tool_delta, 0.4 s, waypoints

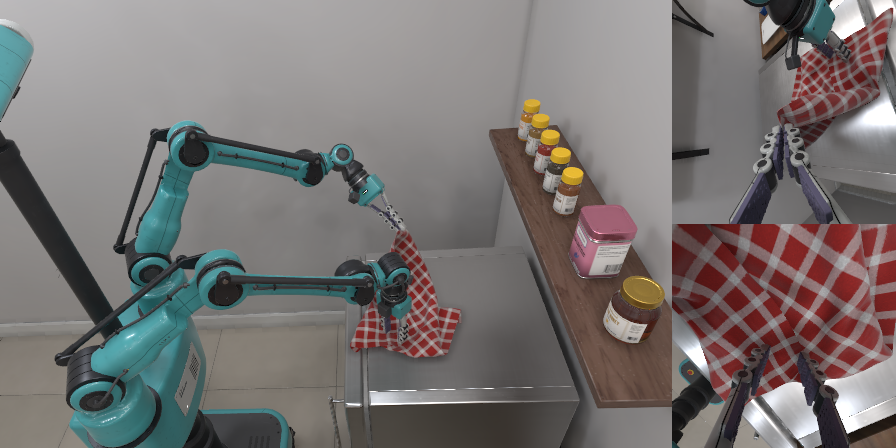R 56 1131 839, -1 100 1, 69 1 -72, 43. L 91 926 1049, 59 64 -49, -76 65 -6, 2. Camera 2005, -6 65 76, 100 9 0

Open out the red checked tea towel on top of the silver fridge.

R500496504500499500482 L499500500500500500499
